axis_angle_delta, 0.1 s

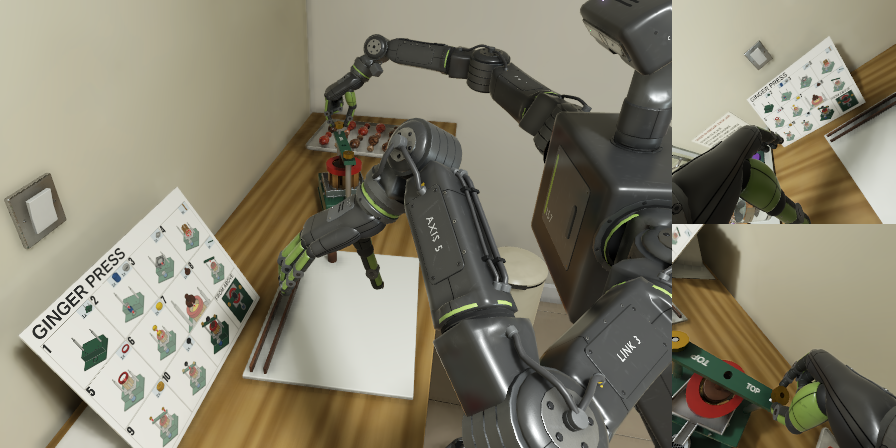R 522 -607 220, 1 0 -100, 98 18 1, 11, tips 15 29 124, 16 65 125, 6 45 63, -10 43 56, -22 42 51. L 449 195 307, 0 0 -100, -100 0 0, 96, tips 15 12 123, 21 -106 124, 4 -106 125, -13 -107 122, -28 -104 102. Base. Camera 385 726 736, 9 -84 -54, -99 -11 -1

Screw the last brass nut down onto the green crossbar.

right position: -0.1 0.0 -0.6; gripper: 0.0; thumb: 0.2 2.0 -0.7; index: 0.3 -1.9 -0.7; middle: 0.0 -0.1 0.1; ring: 0.0 0.0 0.0; little: 0.1 -0.1 0.0
left position: 0.0 0.0 0.0
base: 0.0 0.0 0.0
